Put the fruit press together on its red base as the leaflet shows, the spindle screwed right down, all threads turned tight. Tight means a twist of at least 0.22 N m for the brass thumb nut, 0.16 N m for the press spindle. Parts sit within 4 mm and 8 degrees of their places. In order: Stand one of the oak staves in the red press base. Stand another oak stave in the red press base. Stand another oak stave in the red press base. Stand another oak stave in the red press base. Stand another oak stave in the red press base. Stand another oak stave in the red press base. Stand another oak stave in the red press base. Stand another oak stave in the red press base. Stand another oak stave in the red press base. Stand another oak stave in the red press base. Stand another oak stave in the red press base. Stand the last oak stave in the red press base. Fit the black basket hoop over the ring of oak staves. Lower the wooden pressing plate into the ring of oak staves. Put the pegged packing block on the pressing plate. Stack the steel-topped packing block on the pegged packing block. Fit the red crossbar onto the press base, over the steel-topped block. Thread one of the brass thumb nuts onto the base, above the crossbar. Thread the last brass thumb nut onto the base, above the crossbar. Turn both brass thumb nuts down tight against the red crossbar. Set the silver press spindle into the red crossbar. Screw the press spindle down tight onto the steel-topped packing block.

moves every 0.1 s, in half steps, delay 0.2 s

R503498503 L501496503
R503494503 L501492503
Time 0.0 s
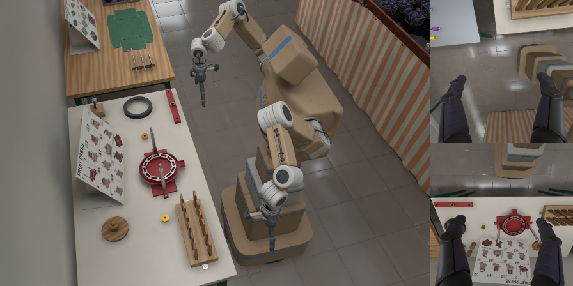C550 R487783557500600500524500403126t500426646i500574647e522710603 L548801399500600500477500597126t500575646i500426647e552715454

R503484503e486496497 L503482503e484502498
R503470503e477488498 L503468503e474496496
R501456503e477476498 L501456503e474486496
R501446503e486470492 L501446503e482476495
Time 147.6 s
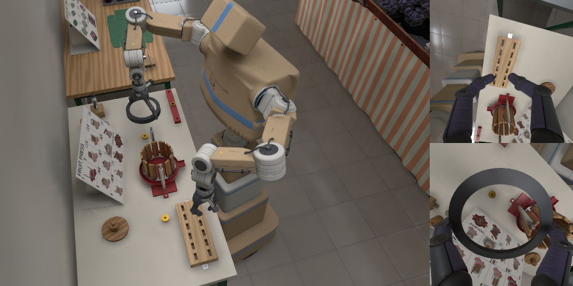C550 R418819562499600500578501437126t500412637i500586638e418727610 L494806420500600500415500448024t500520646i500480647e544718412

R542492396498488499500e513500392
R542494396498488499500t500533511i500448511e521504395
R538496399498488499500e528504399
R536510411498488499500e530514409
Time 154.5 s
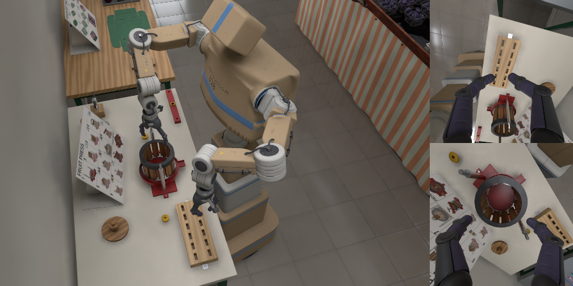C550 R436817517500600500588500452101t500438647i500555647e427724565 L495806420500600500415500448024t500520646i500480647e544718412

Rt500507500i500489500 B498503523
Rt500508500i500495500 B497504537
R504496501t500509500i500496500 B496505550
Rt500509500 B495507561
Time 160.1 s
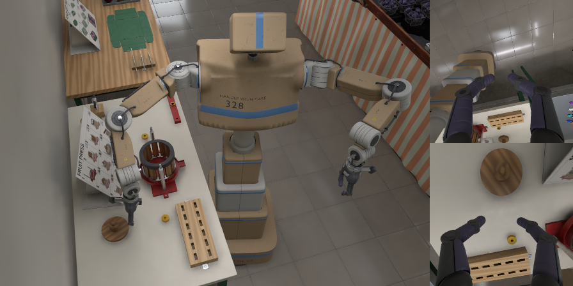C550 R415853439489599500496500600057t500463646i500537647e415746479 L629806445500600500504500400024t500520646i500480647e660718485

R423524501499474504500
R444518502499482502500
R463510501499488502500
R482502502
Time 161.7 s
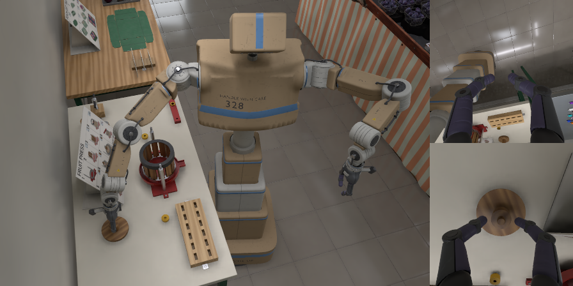C550 R393869438487599497472499596051t500465646i500533646e421760479 L629806445500600500504500400024t500520646i500480647e660718485

R503508503t500505500i500495500
R501504503t500506500i500495500
Rt500505500i500495500
Rt500505498i500492498
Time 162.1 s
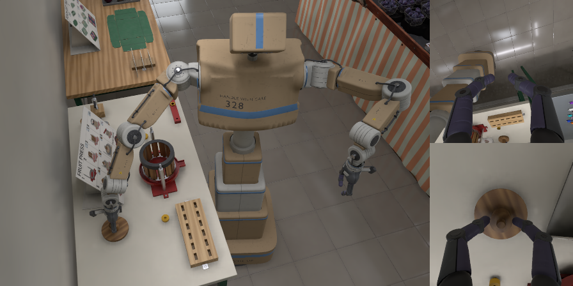C550 R393872438487599497472500596038t500472646i500527647e424764478 L629806445500600500504500400024t500520646i500480647e660718485

Rt500516494i500475491
Rt500527488i500461481
Rt500530487i500458478
Rt500530487i500458478
R503484503
R503474503t500529487
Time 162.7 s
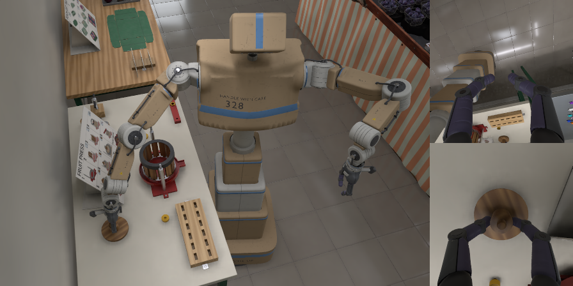C550 R393872438487599497472500596033t500475645i500525646e425765478 L629806445500600500504500400024t500520646i500480647e660718485

R503460503
R502450505
R500430504
R501412503
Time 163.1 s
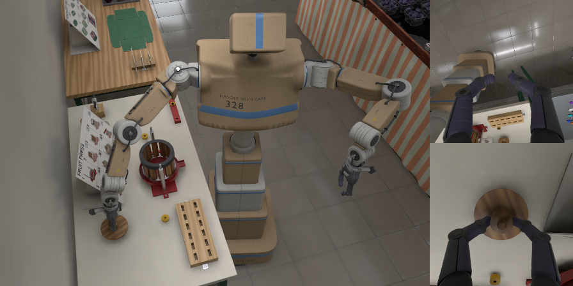C550 R393867438487599496472500596032t500476645i500525646e421760479 L629806445500600500504500400024t500520646i500480647e660718485

R503398503500500500500
R503390503
R501386503
R501386503
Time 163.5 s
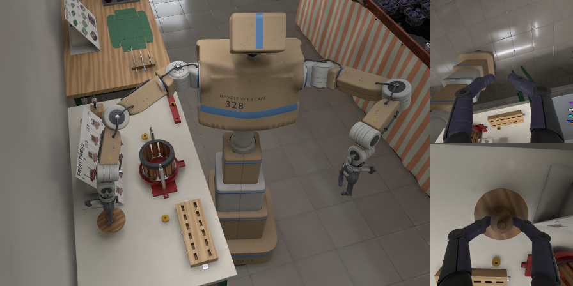C550 R393852438486599496472500596032t500476645i500525646e412746483 L629806445500600500504500400024t500520646i500480647e660718485

R503386503
R503384503
R501388503
R502388501
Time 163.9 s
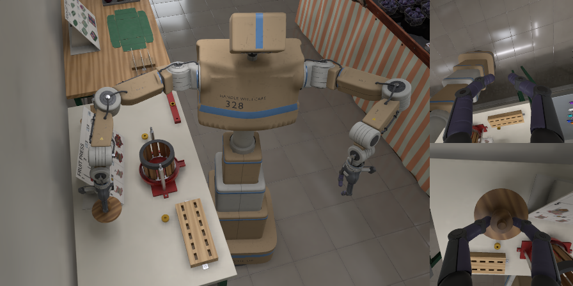C550 R393829438487599495472501596032t500476645i500525646e407733490 L629806445500600500504500400024t500520646i500480647e660718485

R504396501
R503412503
R501434503
R502452501
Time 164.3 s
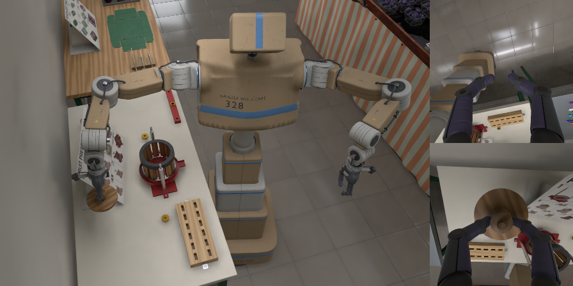C550 R393805439487599496472501596032t500476645i500525646e405725493 L629806445500600500504500400024t500520646i500480647e660718485

R504474501
hold
hold
hold
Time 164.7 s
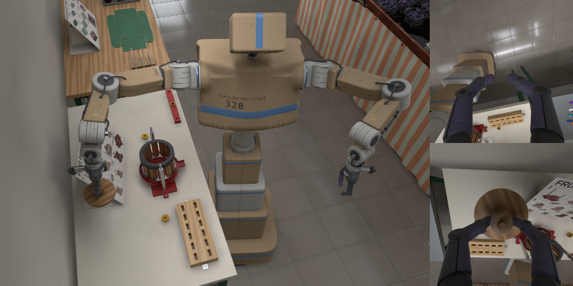C550 R393797438487599496472500596032t500476645i500525646e407720493 L629806445500600500504500400024t500520646i500480647e660718485

hold
hold
R506496502
R507496503
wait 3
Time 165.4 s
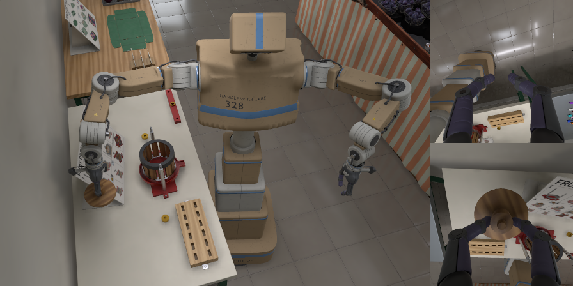C550 R393797438487599496472500596032t500476645i500525646e407720493 L629806445500600500504500400024t500520646i500480647e660718485

B496499499
B488496494
B477492488
B467488482
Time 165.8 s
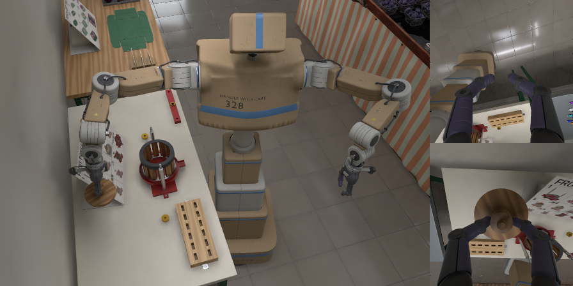C550 R393797439487599496472500596032t500476645i500525646e406720493 L628806445500600500504500400024t500520646i500480647e659718486

B457485477
B449483473
B441481470
B437480467
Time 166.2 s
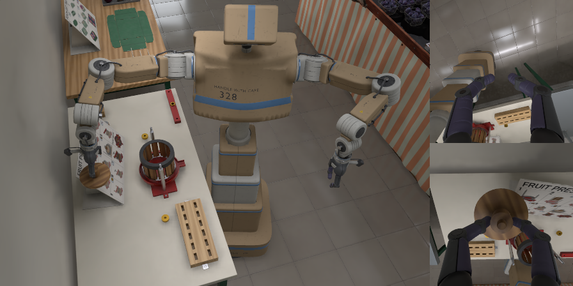C550 R382797463486599497478500598032t500476645i500525646e399720513 L617806456500600500498500400024t500520646i500480647e653718493

B434479465
B435479466
B436479466
B442481469
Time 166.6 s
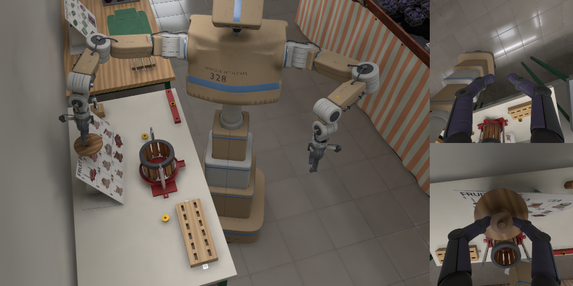C550 R367797504486599498487500599032t500476645i500525646e389720551 L600806475500600500489500401024t500520646i500480647e639718508

B447482472
B455485476
B464488481
B473491486
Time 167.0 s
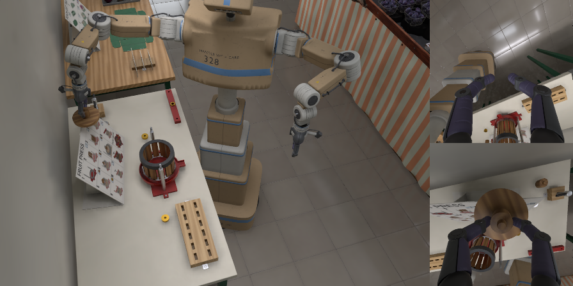C550 R356797543486599499496500600032t500476645i500525646e383720589 L586806494500600500480500402024t500520646i500480647e627718523

B486495492
hold
hold
hold
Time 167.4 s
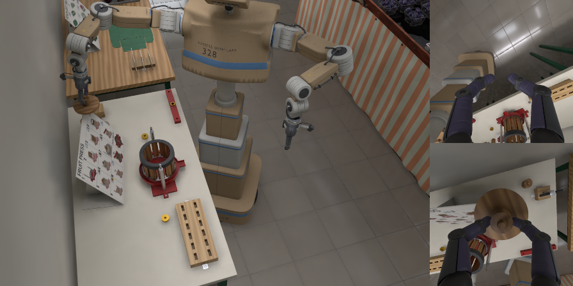C550 R353797559486599500499500600032t500476645i500525646e381720606 L581806501500600500477500403024t500520646i500480647e622718531

Rt500528488i500457477
hold
hold
hold
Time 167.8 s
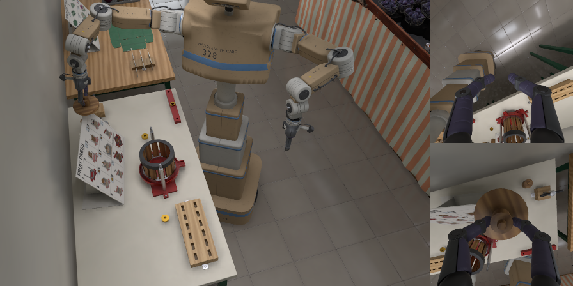C550 R353797558486599500500500600032t500476645i500525646e381720607 L581806500500600500477500403024t500520646i500480647e622718531

hold
R520500493500498500500
R538506484500496500500
R559514473500494500500e508492479
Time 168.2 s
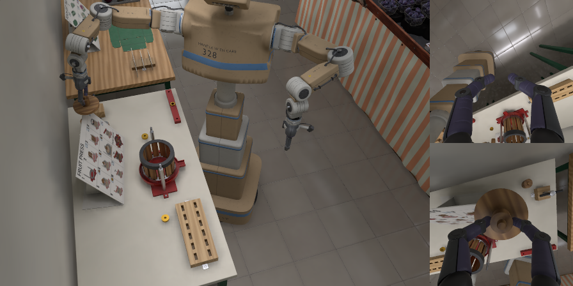C550 R353797558486599500500500600032t500476645i500525646e381720607 L581806501500600500477500403024t500520646i500480647e622718531

R577520465500494500500e512488468
R593526458500492500500e516492459
R596528455500490500500e518498451
R599528454498490499500
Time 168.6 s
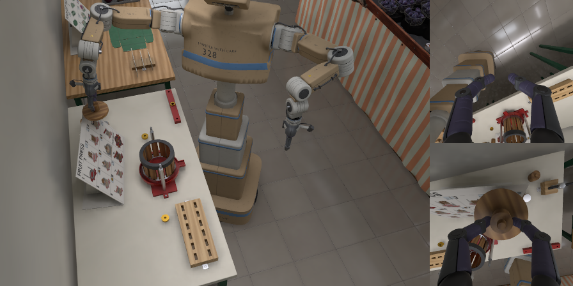C550 R367801552486599500495500600032t500476645i500525646e382719604 L581806501500600500477500403024t500520646i500480647e622718531

R599528454499492497500
R601530453499490497500
R601530453500490500500
R599528454500490500500
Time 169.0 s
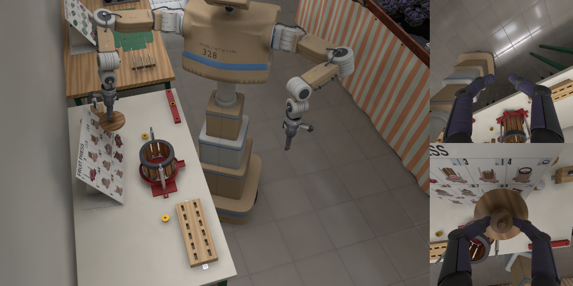C550 R387808542486599499489500599032t500476645i500525646e386719594 L581806501500600500477500403024t500520646i500480647e622718531

R599528452498490499500
R599528452498490499500
R597528453501492498500
R597528453501492498500e576522430
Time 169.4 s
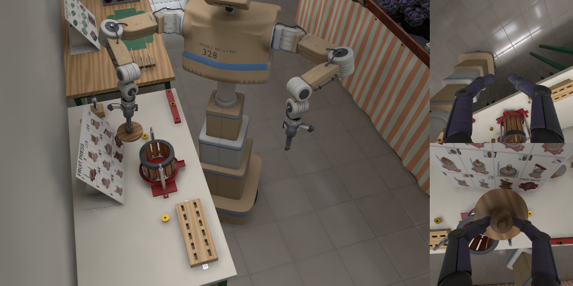C550 R408815531486599497481500598032t500476645i500525646e395722579 L581806501500600500477500403024t500520646i500480647e622718531

R594530455498490499500e577520439
R588528459498490499500
R573524466498492499500
R546526479
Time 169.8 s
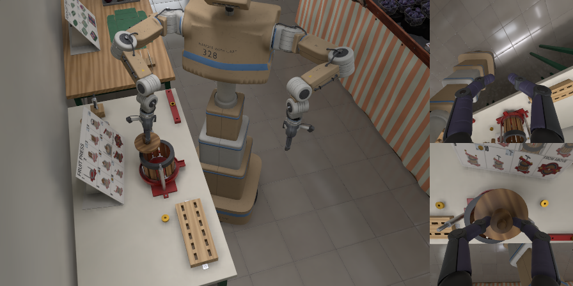C550 R428822521486599497475499597032t500475645i500525646e410726565 L582806501500600500477500403024t500520646i500480647e622718531

R519528494
R502518501
R497504503
L499496504
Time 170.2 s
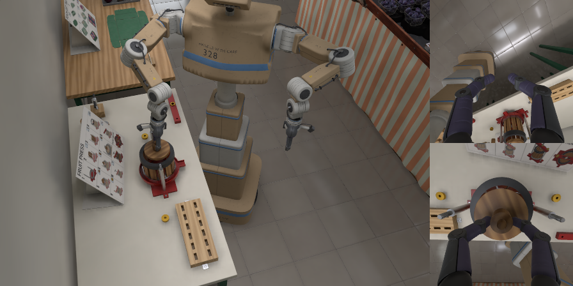C550 R437828517486599497473500596032t500475645i500525646e420731559 L582806501500600500477500403024t500520646i500480647e622718531

hold
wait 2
R496496505
R493496506
hold
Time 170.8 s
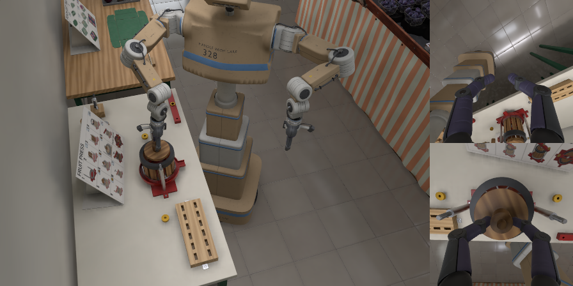C550 R437829517487599496472500596032t500475645i500525646e420732559 L582806501500600500477500403024t500520646i500480647e622718531

hold
hold
R499498504
R497502503
R497516503
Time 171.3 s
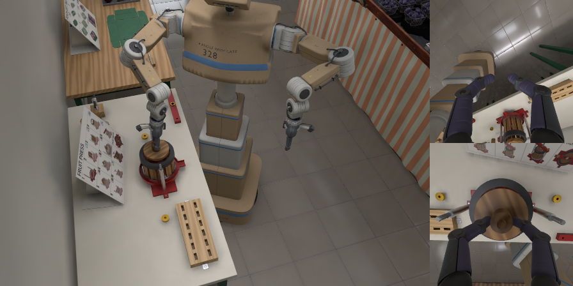C550 R436829518487599496472500596032t500475645i500525646e419732559 L582806501500600500477500403024t500520646i500480647e622718531

R499532502
R501548503
R499558504
R499562504
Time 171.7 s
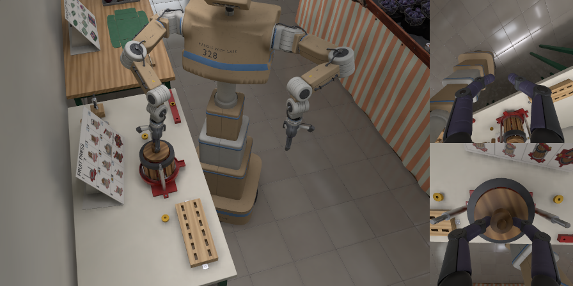C550 R435833517487599496472500596032t500475645i500525646e420735559 L582806501500600500477500403024t500520646i500480647e622718531

R499564504
R499562504
R499560504
R499550504
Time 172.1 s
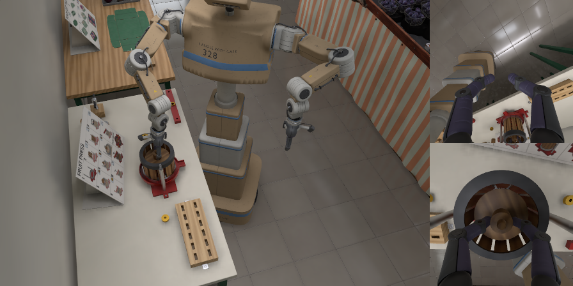C550 R436844517487599496473500596032t500475645i500525646e423744558 L582806501500600500477500403024t500520646i500480647e622718531

R501536503
R501520503
R500512504
R499506504
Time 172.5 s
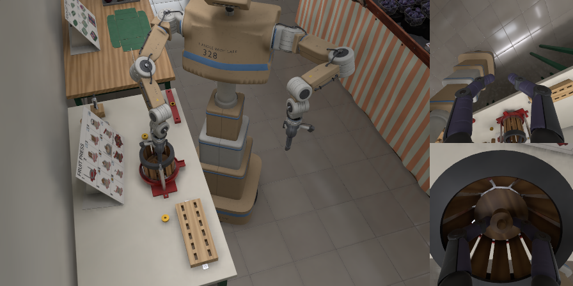C550 R435857517487599496473500596032t500475645i500525646e427752558 L582806501500600500477500403024t500520646i500480647e622718531

R499506504
R499506504
R499506504
R499502504
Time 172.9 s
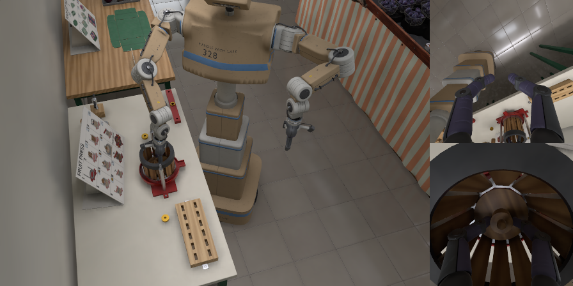C550 R436860517487599496472500596032t500475645i500525646e428754558 L582806501500600500477500403024t500520646i500480647e622718531

hold
hold
R499502504
R499508504
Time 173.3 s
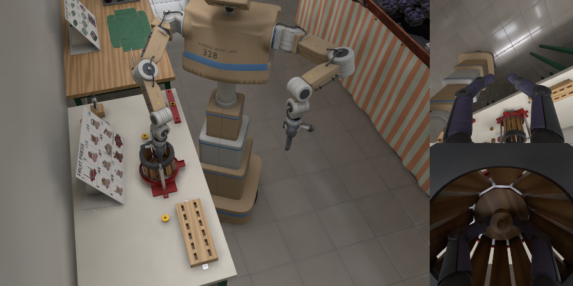C550 R436861517487599496472500596032t500475645i500525646e429755558 L582806501500600500477500403024t500520646i500480647e622718531

R499510504
R499510502
R499506502
R499504504t500522492i500466484
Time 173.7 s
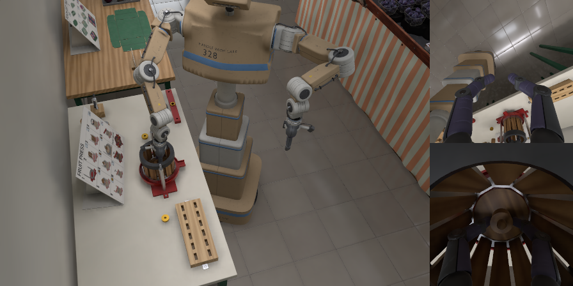C550 R435864517487599496473500596032t500476645i500525646e430757558 L582806501500600500477500403024t500520646i500480647e622718531

Rt500508498i500487497
Rt500499500i500501500
Rt500497500i500503500
Rt500497500i500504500
Ri500502500
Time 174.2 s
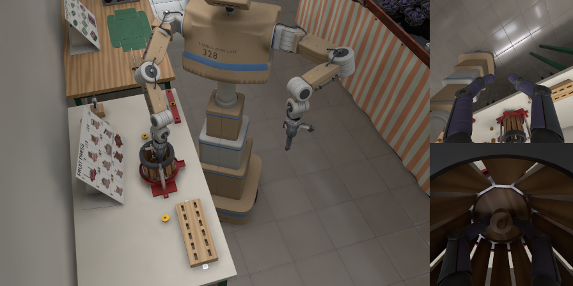C550 R435865517487599496472500596035t500474646i500526647e431758559 L582806501500600500477500403024t500520646i500480647e622718531

Ri500502500
Rt500499500
R499494504t500499500
R499482504t500499500
R499470504
R499468504t500499500
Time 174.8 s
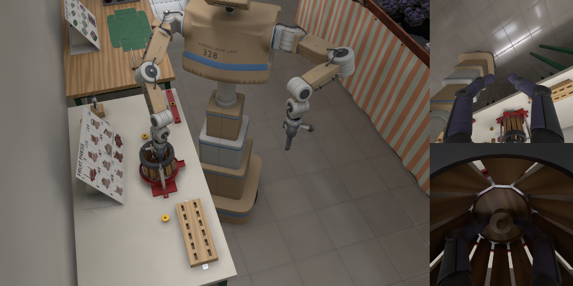C550 R435865517487599496472500596042t500471646i500529646e431758559 L582806501500600500477500403024t500520646i500480647e622718531

R499474504
R499484504
hold
hold
